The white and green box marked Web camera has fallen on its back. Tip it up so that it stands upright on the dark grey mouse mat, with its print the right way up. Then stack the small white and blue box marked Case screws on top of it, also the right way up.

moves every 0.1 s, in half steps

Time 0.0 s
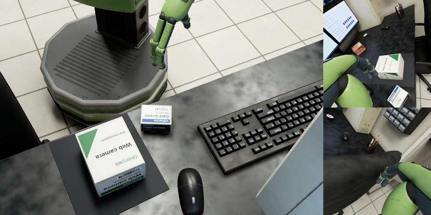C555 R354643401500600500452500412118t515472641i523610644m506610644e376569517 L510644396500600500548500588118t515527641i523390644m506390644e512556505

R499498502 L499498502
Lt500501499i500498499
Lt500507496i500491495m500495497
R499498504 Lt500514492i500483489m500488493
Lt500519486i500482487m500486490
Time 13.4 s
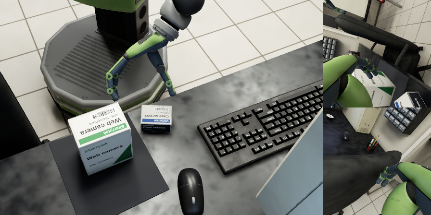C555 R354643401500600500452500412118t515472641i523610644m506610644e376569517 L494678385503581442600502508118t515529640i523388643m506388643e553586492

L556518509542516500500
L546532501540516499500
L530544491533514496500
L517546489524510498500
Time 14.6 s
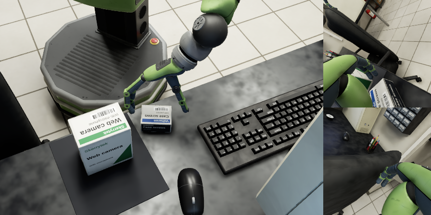C555 R354643401500600500452500412118t515472641i523610644m506610644e376569517 L502693383499594466600500498118t516527641i523391644m506391644e552593478

L498552482498502499500t500496501i500504500m500505500
L497532490t500496501i500505500m500505500
Lt500492501i500505500m500505500
Lt499492501i500506500m500505500
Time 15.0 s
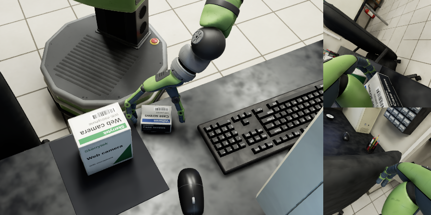C555 R354643401500600500452500412118t515472641i523610644m506610644e376569517 L502699381499594466600500497108t516520643i523397644m506397644e554598474

Li500506500m501505500
Lt499496502i500506500m501505500
Lt500496500i500506500m500505500
Lt500497500i500506500m500505500
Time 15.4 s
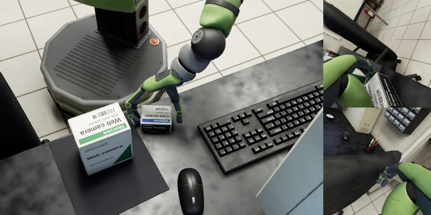C555 R354643401500600500452500412118t515472641i523610644m506610644e376569517 L502699381499594466600500497097t515515644i523403644m506403644e554598474

Lt500500501i500506500m500505500
L499498502t500499500i500506500m500505500
Lt500499499i500506500m500505500
Lt500495498i500505500m500505500
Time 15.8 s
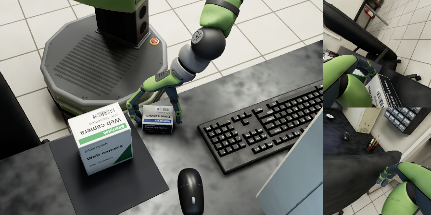C555 R354643401500600500452500412118t515472641i523610644m506610644e376569517 L502699381499594466600500497090t515515645i523411644m506410644e554598474

Li500505500m500505500
Lt501496502i500501500m500501500
Lt501490506i500507500m500503499
Lt501486507i499510500m500505499
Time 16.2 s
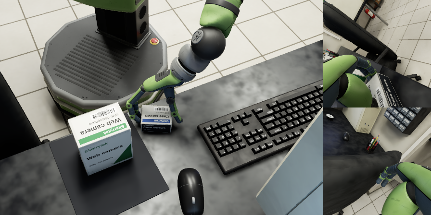C555 R354643401500600500452500412118t515472641i523610644m506610644e376569517 L502699381499594466600500497086t515511646i523410644m506409644e554598474

Lt500486504i499512499m500506499
Lm500507499
L499486502t499492501
L499468502500498500500t500491502
L498440499m500505500
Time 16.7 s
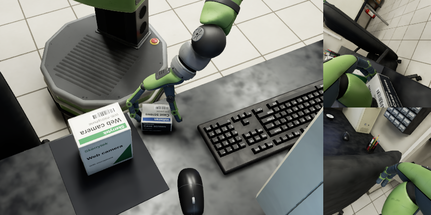C555 R354643401500600500452500412118t515472641i523610644m506610644e376569517 L502696381499594466600500498088t514513645i523410644m506410644e553597474

L496416499500496500500
L494394498500492500500
L490378499500488500500
L485370495500484500500
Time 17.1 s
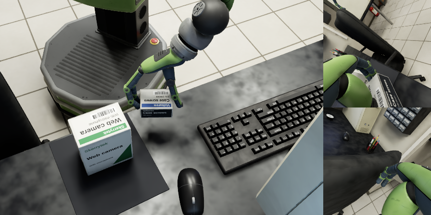C555 R354643401500600500452500412118t515472641i523610644m506610644e376569517 L501678380501594466600500503087t514512645i523410644m506410644e548587480

L477368488500482500500
L460378474500478500500
L438398458500472500500
L416428444500468500500
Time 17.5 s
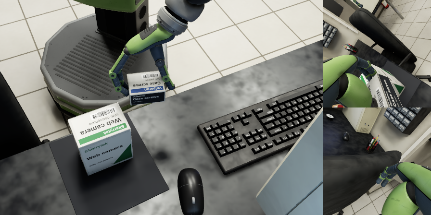C555 R354643401500600500452500412118t515472641i523610644m506610644e376569517 L493658374506594467598500518087t514512645i523410644m506410644e536575483

L399460432498466499500e459500448
L397486431498468499500e468516434
L401504432497470501500
L418514444497476501500
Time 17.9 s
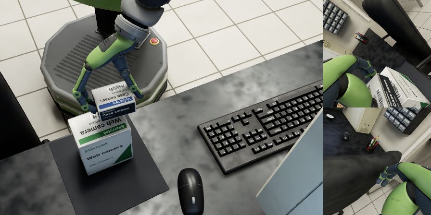C555 R354643401500600500452500412118t515472641i523610644m506610644e376569517 L476655362513594469593500537087t514512645i523411644m506410644e529576472

L436524459497482501500
L460524476498488499500
hold
hold
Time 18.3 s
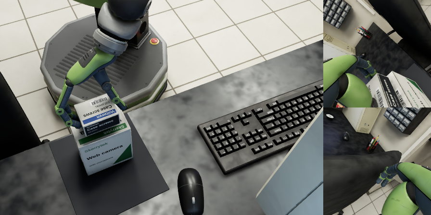C555 R354643401500600500452500412118t515472641i523610644m506610644e376569517 L470659357515594469590500543087t514512645i523410644m506410644e523577465

hold
hold
hold
L499506502500502500500
L501516503
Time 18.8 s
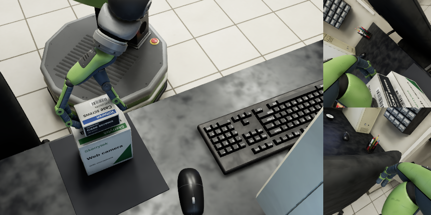C555 R354643401500600500452500412118t515472641i523610644m506610644e376569517 L470660357515594469591500542087t514512645i523411644m506410644e523577465

L502522501500502500500
L502520501500502500500
L499512502
hold
